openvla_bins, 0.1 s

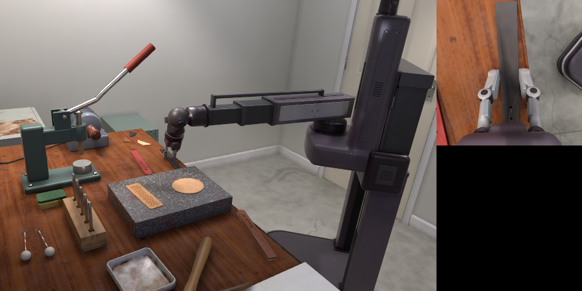R -187 35 1397, -25 67 69, 90 -11 43, 24. Camera 589, 7 -92 -38

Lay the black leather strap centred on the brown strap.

129 121 125 128 128 128 52
